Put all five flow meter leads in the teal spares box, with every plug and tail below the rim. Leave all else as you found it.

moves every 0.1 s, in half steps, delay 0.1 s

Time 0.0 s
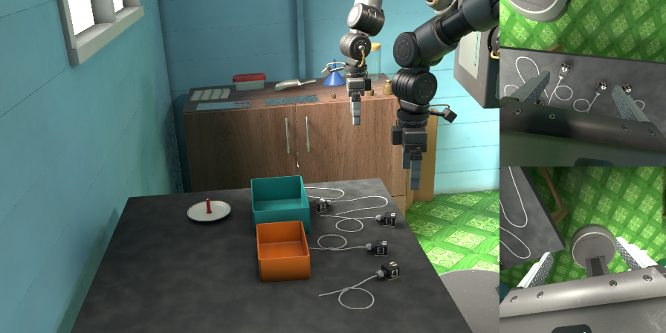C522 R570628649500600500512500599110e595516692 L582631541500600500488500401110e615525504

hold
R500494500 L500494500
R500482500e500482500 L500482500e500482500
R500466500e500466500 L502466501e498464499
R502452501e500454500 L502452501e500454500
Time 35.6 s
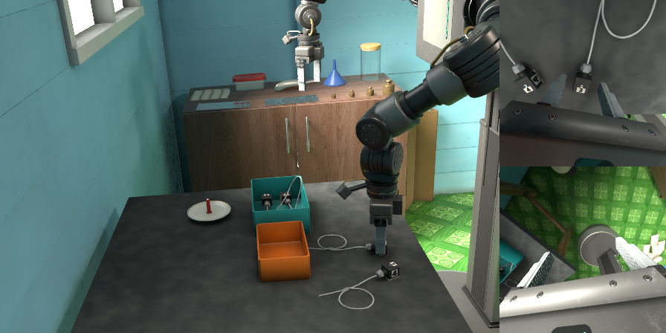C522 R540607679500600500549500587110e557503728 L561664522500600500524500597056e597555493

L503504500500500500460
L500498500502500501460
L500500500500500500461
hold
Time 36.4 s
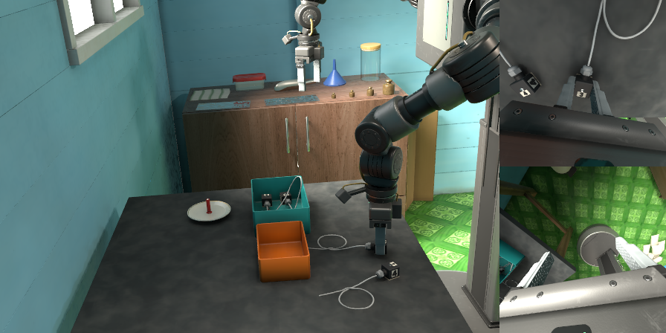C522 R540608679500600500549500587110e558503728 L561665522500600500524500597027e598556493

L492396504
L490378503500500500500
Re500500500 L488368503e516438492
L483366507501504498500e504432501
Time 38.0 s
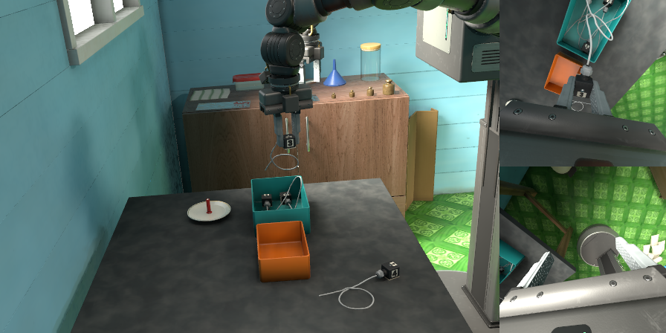C522 R540608680500600500549500587110e558503728 L509607550501600500599499515027e564518533

L472500514502522501500
L488500506500510500500
hold
hold
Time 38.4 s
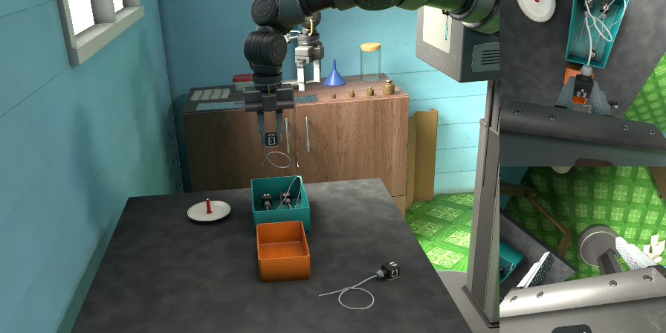C522 R540608679500600500549500587110e558503728 L503607553500600500600500501027e561519537

L500498500
hold
hold
hold
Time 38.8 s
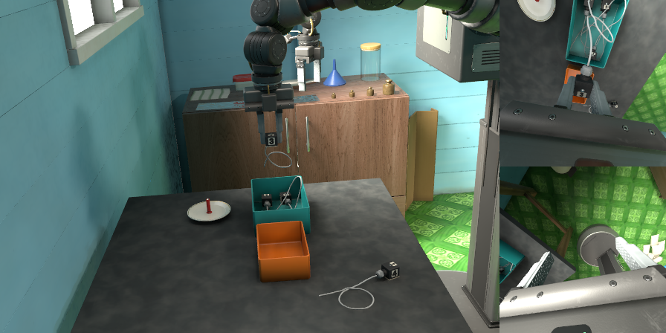C522 R540608679500600500549500587110e558503728 L503607553500600500600500501027e561519537

L500514500
L501532498
L501564498502500501500
L497592500e487568491
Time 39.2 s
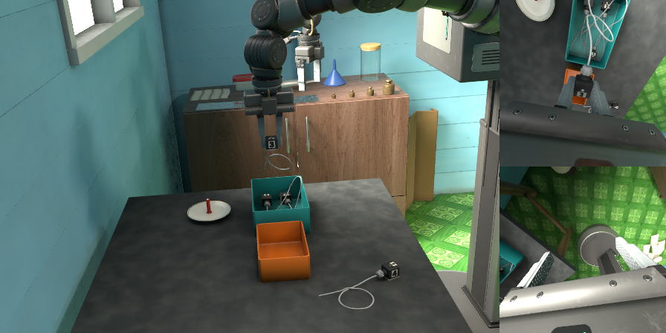C522 R540608680500600500549500587110e558503728 L503611552500600500600500501027e560523537

L490614503e479590505
L481626509
L481632513
L483630513
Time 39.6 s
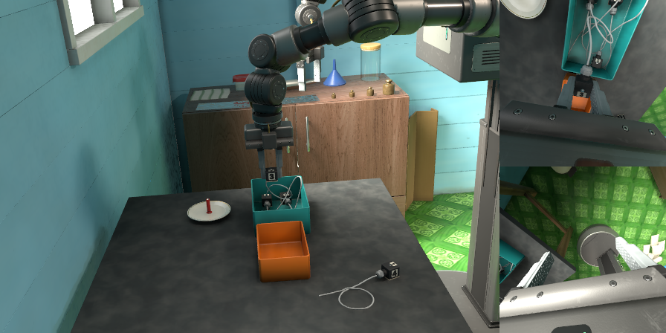C522 R540607679500600500549500587110e558503728 L501633553500600501600500501027e556538539

L490620507
L496604502
L500576500
L500546500499500502512
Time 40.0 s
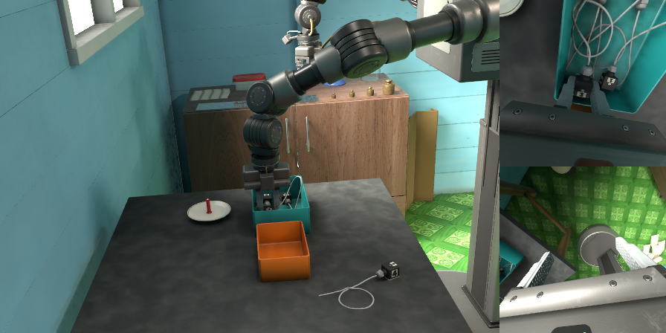C522 R540608680500600500549500587110e558503728 L499658555500600500600500501027e553557548

L499520502
hold
hold
L500494500
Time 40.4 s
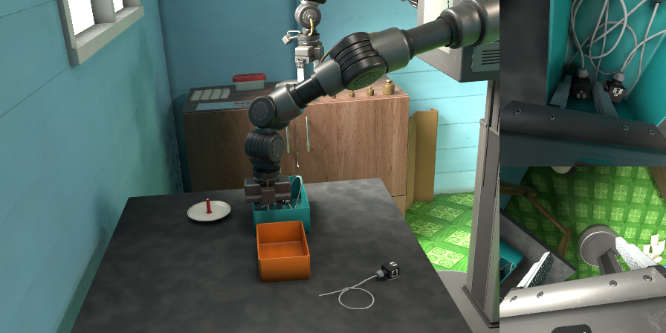C522 R540608680500600500549500587110e558503728 L499665555500600500600500501039e553562550

L500476500
L501450498
L502414497500498500500
L506390495500494500517
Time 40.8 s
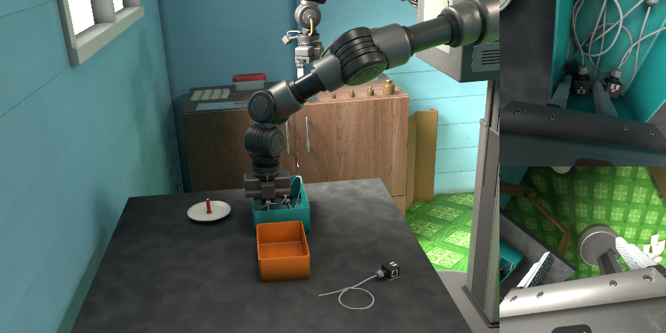C522 R540608679500600500549500587110e558503728 L499657555500600500600500501039e554554546

L525408479500480500500
L547442460501460498500
L571476433501436498500
L589494414501418498500
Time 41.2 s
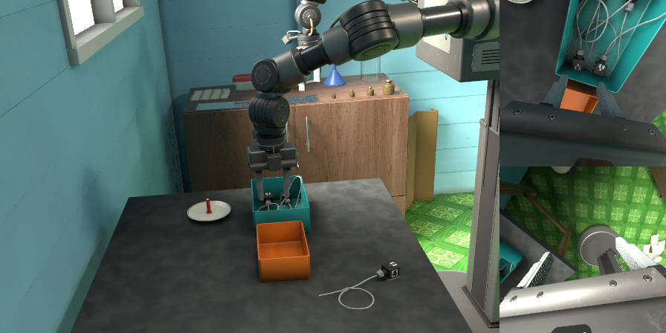C522 R540608680500600500549500587110e558503728 L504641551499600500599501517056e558544535

L601502405501408498500
L604500407501406498500
L605500406500404500500
L604500407500404500500
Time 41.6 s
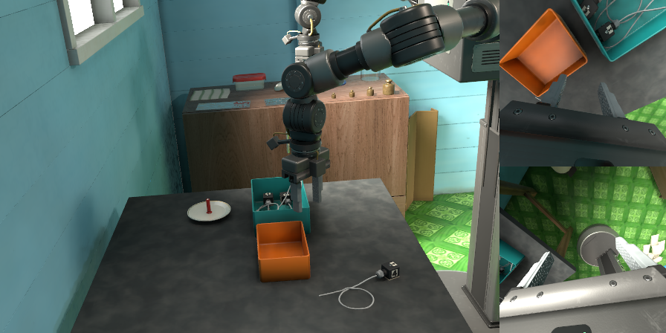C522 R540608679500600500549500587110e558503728 L524641532500600500569500572056e575544510

L604502407501404498500
L602502406501406498500
L596504412501412498500
L586506422500420500500
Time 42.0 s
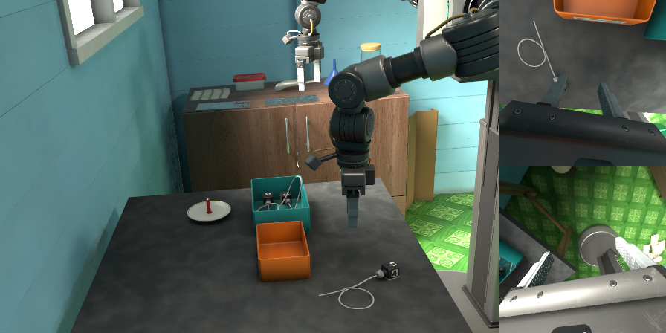C522 R540608679500600500549500587110e558503728 L546641512499600500506500600056e598547492

L563518444500442500500
L540526465500464500500
L516518485500482500500
hold
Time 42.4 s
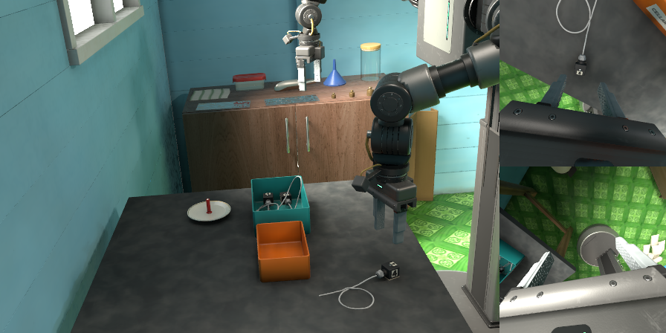C522 R540607679500600500549500587110e558503728 L560644499499600500462499592056e614549485

L500500500
hold
hold
hold
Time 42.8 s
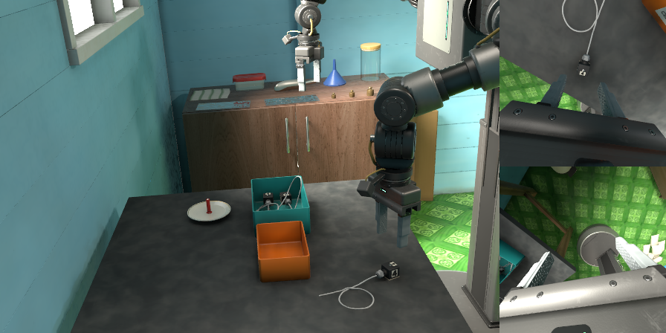C522 R540608679500600500549500587110e558503728 L561645498499600500459499591056e615549485

L496510502500500497500e486494505
L495524504
L498544503
L502564501
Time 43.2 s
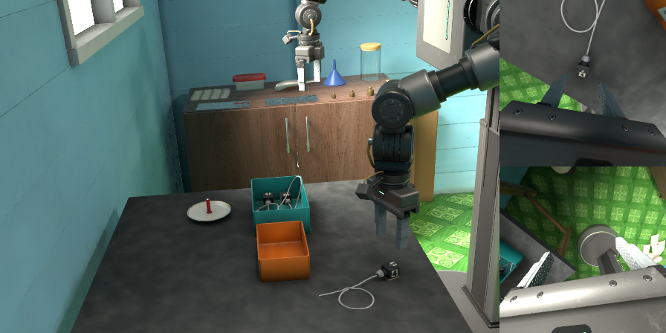C522 R540607679500600500549500587110e558503728 L560647499500600500459500591056e612549486

L500574500
L500572500
L502554501
L502532501499500502460
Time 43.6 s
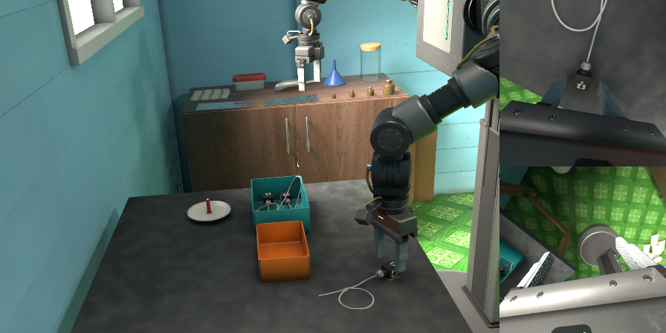C522 R540607679500600500549500587110e558503728 L561664499501600500459500591056e607556488

L500512500499500502460
L500502500500500500460
L500500500500500500463
L500500500
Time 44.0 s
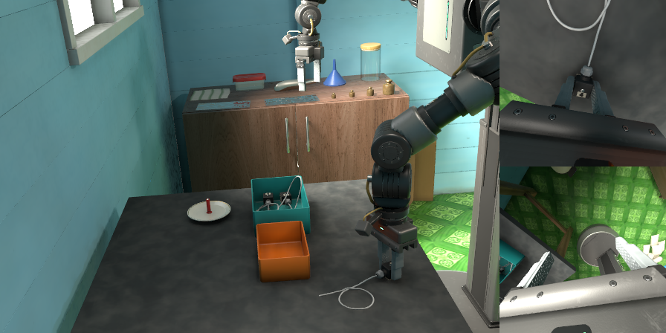C522 R540607679500600500549500587110e558503728 L561666499501600500459500591028e606557489

hold
L500496500
L497480500
L494458498
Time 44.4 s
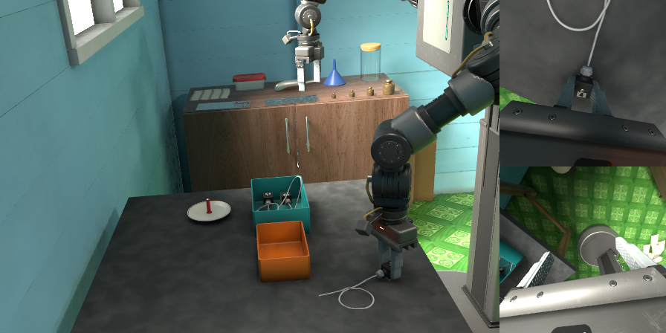C522 R540608679500600500549500587110e558503728 L560665499500600500459500591027e607556488

L491422496
L485388494
L482370494e519446491
L482364494e510444497
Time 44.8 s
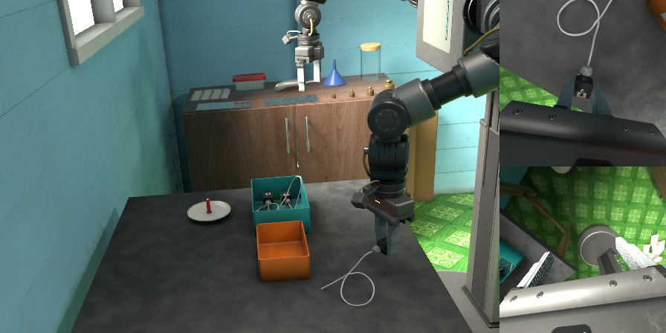C522 R540608679500600500549500587110e558503728 L558647498500600500459500591027e610551487

L476362502501496498500e499436502
L469362515501492498500e481420513
L460378538500486497500e462412525
L454398560500478497500e449412537
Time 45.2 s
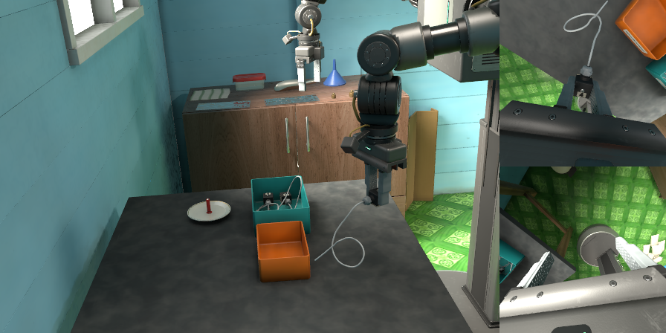C522 R540608679500600500549500587110e558503728 L552619499500600500455499590027e610537487

L447436587498470499500e436432545
L443468607498464499500e424458551
L439490621500460500500e412478560
L438498623502460501500e413486565
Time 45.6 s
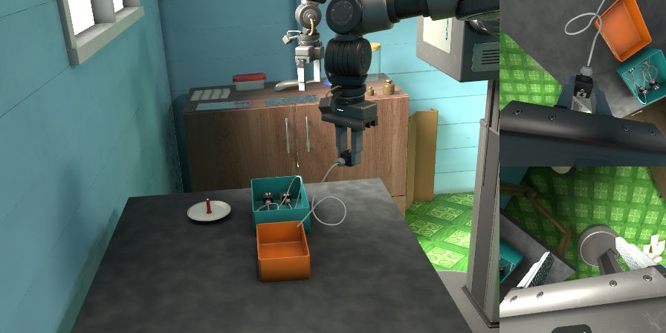C522 R540608679500600500549500587110e558503728 L539607522501600499433501574027e592522499

L437500625502458501500e413490573
L438500626502458501500e415484584
L437500627500458500500e418480596
L438498626500458500500e423490600
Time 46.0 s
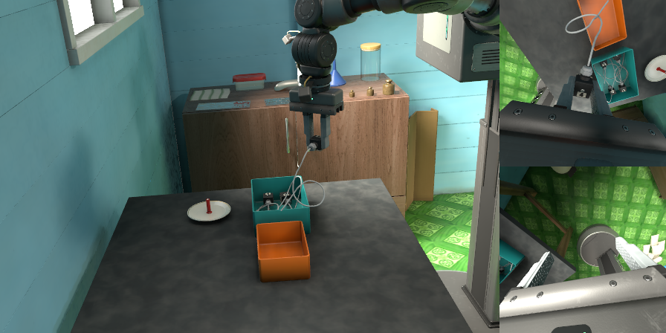C522 R540608679500600500549500587110e558503728 L526607548501600499414501551027e574519517

L438498626500458500500e429504602
L440500624502458501500e434508608
L441502623502458501500e442506614
L443500617499462502500e453500619
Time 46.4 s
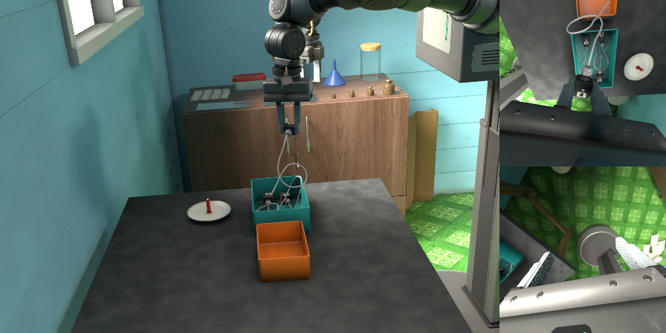C522 R540608679500600500549500587110e558503728 L513607575501600500402501522027e559519540

L452500601499468502500e464504607
L461498581500474503500
L474498553502482501500
L484500528500488500500
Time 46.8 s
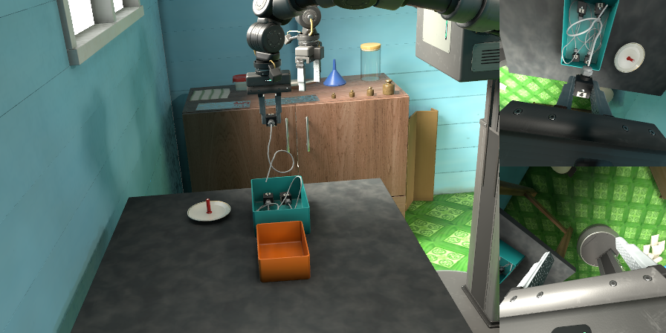C522 R540608680500600500549500587110e558503728 L504607592501600500400501503027e554520557

L492500511
hold
hold
hold
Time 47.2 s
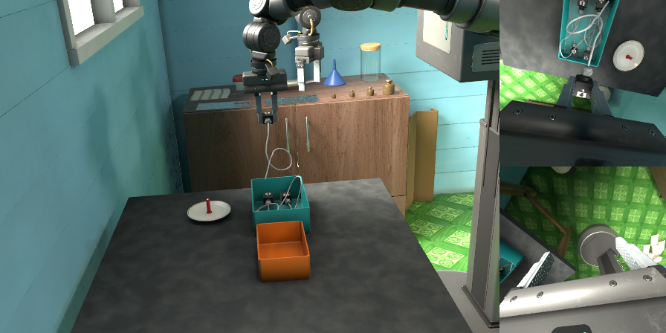C522 R540608679500600500549500587110e558503728 L503607595501600500400501499027e553522563

hold
hold
hold
hold
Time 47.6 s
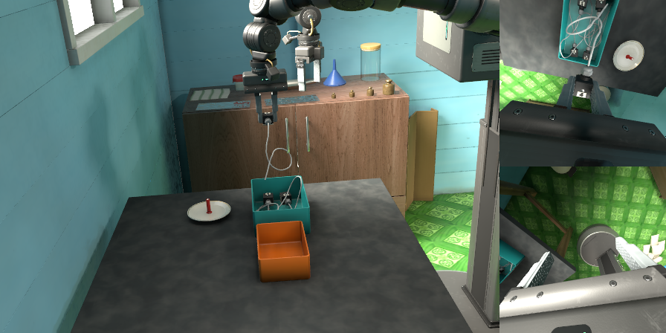C522 R540608679500600500549500587110e558503728 L503607595501600500400501499027e553522562

hold
L500510500
L500528500502500501500
L500554500
L500578497
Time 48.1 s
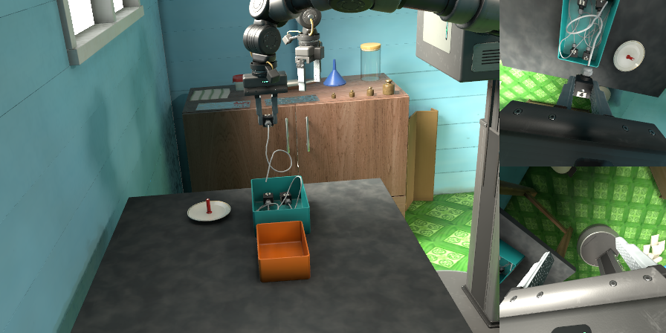C522 R540608680500600500549500587110e558503728 L503611595500600500400500499027e552526562

L496602495
L490616493500500503500
L484622491
L482616487e492580524
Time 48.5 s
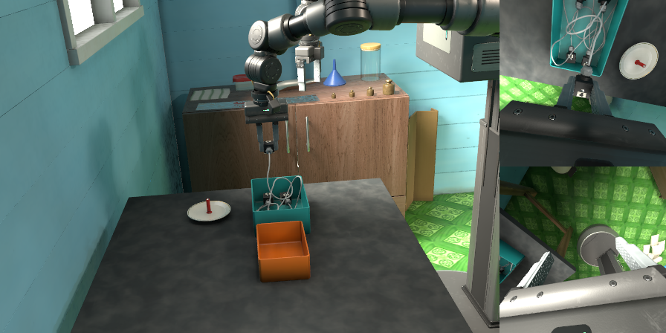C522 R540608679500600500549500587110e558503728 L502633593500600501400500499027e550542563

L489608492e496572529
L495588496
L500564500
L500538500499500502512
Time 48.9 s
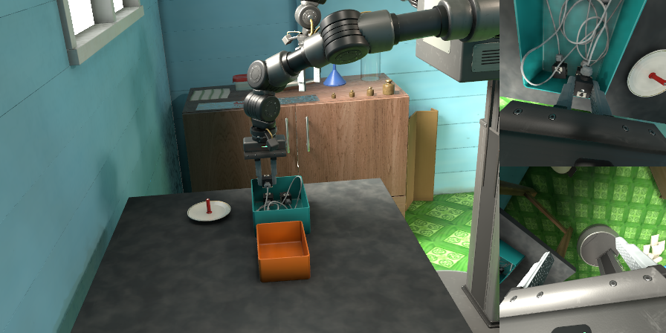C522 R540608679500600500549500587110e558503728 L500653592500600501400500499027e549553568

L499518502
L502506501500500500500
hold
L500494500
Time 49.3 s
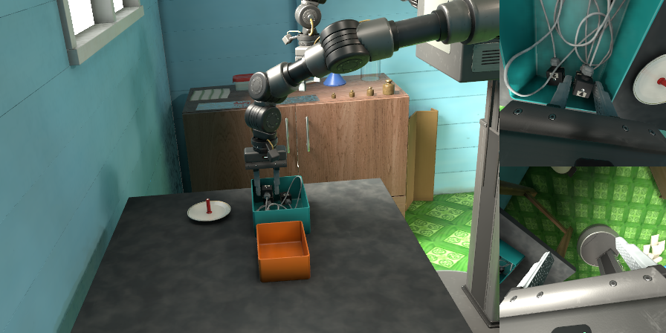C522 R540608679500600500549500587110e558503728 L500658592500600500400500499039e550558570

L500472500
L503444500500500500491
L513410499
L532394496
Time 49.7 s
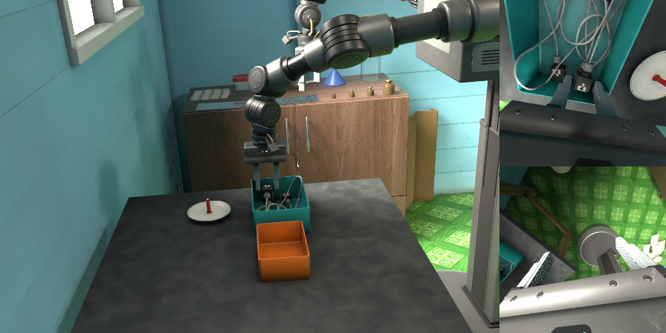C522 R540608679500600500549500587110e558503728 L500653592499600500400499499039e549553567

L564416497
L590456496e517454426
L581484494e515478442
L557496497e510490465
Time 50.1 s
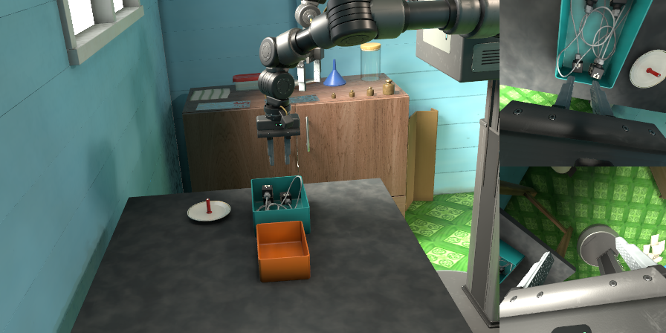C522 R540607679500600500549500587110e557503728 L514635591499600500400499499030e552538550

L530502499
hold
hold
hold
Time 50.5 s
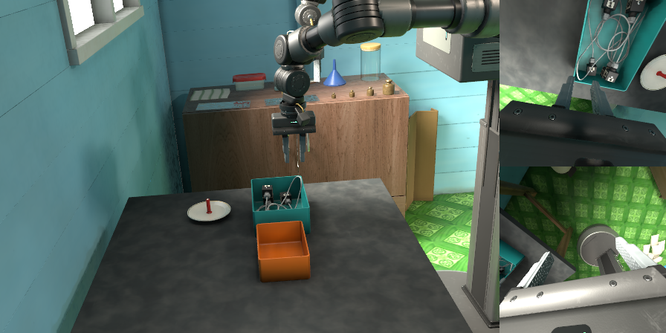C522 R540608679500600500549500587110e558503728 L519635591499600500400499499030e553538548

L506518499500500500470
L508536499
L511544498500498497500
L510544497
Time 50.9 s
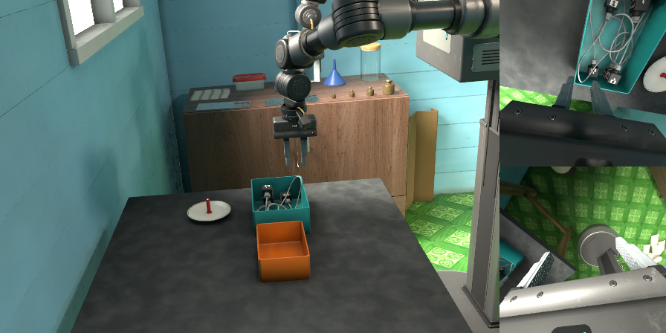C522 R540607679500600500549500587110e558503728 L520639591499600500400499499026e553540548

L507538497
L503530500
L493518500
L488512499
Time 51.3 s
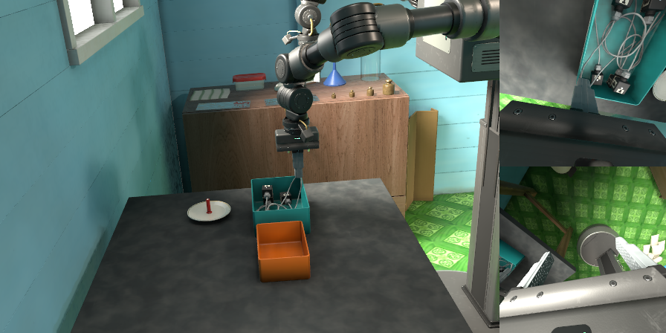C522 R540608679500600500549500587110e558503728 L521647591501600500400501498000e552546549

L486514499
L487522501
L490528500
L494534498
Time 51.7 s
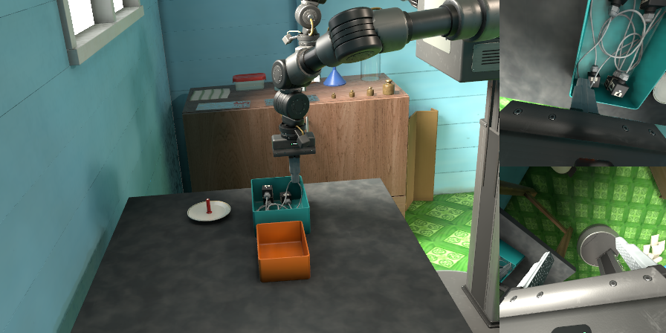C522 R540608679500600500549500587110e558503728 L518651591501600500400501498000e552549551

L496536499
L496528499
L498500499
L500468500e499472494
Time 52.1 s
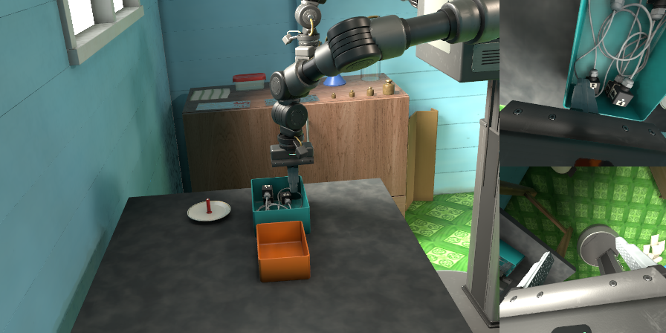C522 R540608679500600500549500587110e558503728 L517658590501600500400501498000e552554553

L500444500e499454492
L500432500
L496424499
L491420499500500500540
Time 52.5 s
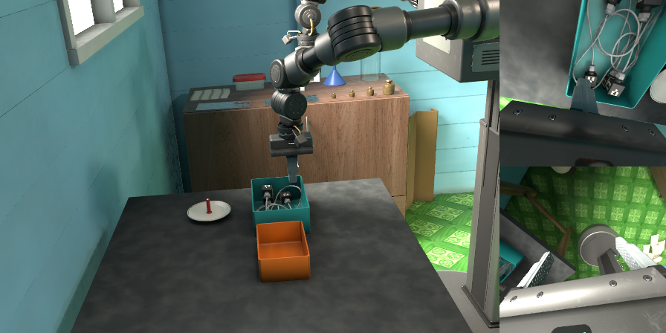C522 R540607679500600500549500587110e558503728 L517648590500600500400500498000e552546551

L482410497500500500540
L476402495500500500540
L474400496500500500540
L476408495500500497540e508438513
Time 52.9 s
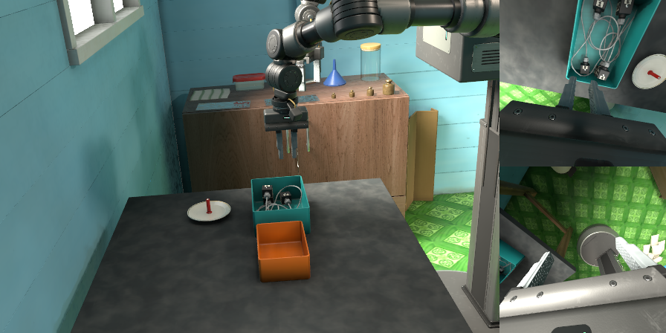C522 R540608679500600500549500587110e558503728 L513626590500600500400500499038e553531550

L482426497500500497540
L487450498500500500531
L493476500
L497492498
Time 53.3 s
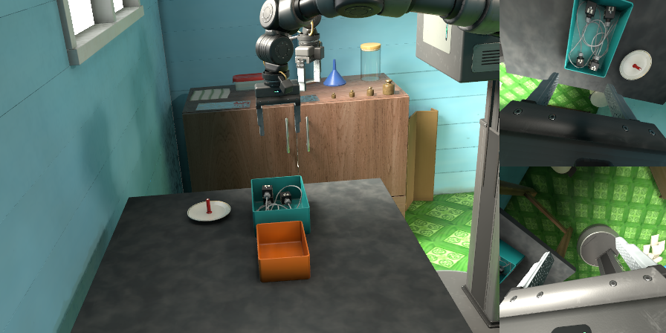C522 R540608680500600500549500587110e558503728 L510613589500600500400500499088e554524551

hold
hold
hold
hold
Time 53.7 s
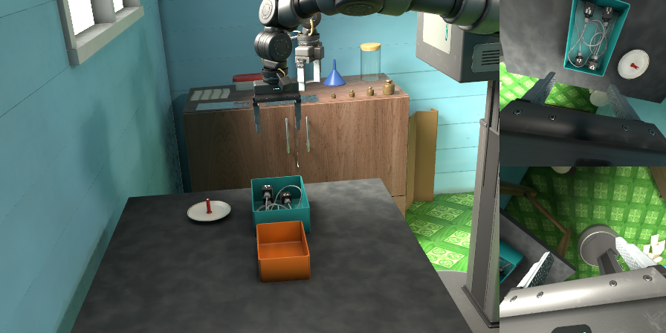C522 R540608679500600500549500587110e558503728 L509612589500600500400500498090e555523552

hold
hold
hold
hold
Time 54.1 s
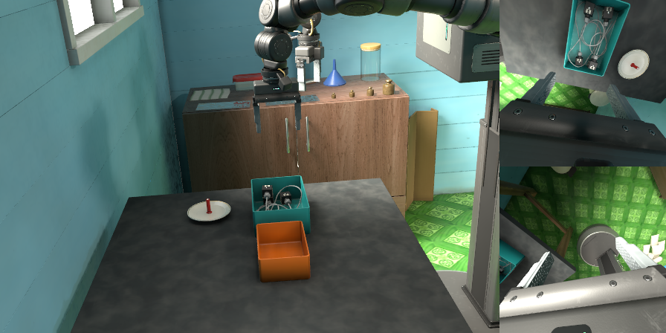C522 R540608679500600500549500587110e558503728 L509612589500600500400500499090e555524552

hold
hold
hold
hold
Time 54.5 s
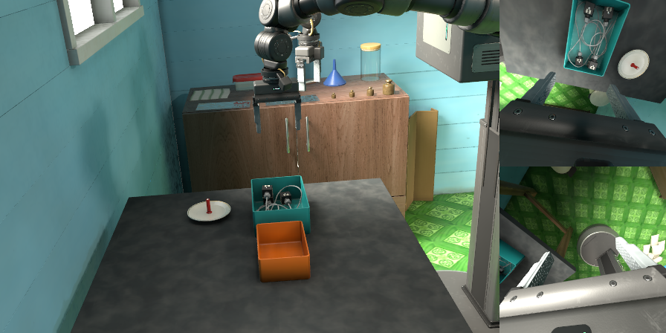C522 R540608679500600500549500587110e558503728 L509612589500600500400500499090e555524552

done
